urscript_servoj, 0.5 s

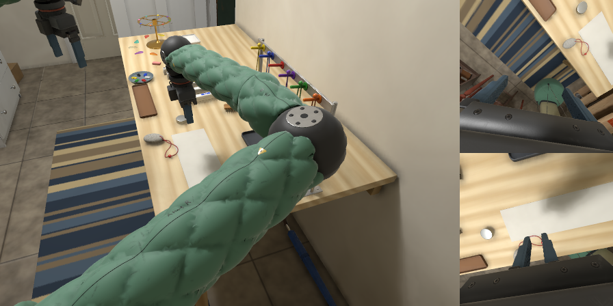R joints 100 17 -99 89 -83 85 -74, 800 89 145, 5 -3 -100, -57 -82 0, 22. L joints 115 67 -94 115 106 -102 49, 642 382 318, 0 0 -100, 0 -100 0, 110. Torso joints 558. Camera 246 -478 688, 60 44 -66, 59 -81 0
servoj([1.7458, 0.2888, -1.7242, 1.5492, -1.4573, 1.4902, -1.2949]) # right
rq_move(204) # right
servoj([1.9992, 1.1689, -1.6493, 1.9986, 1.8576, -1.7877, 0.8553]) # left
rq_move(0) # left
set_torso([0.558])

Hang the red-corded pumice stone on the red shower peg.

servoj([1.6654, 0.2602, -1.7656, 1.6479, -1.4968, 1.3912, -1.1666]) # right
servoj([2.0009, 1.1675, -1.6482, 1.9973, 1.8592, -1.7900, 0.8560]) # left
set_torso([0.557])
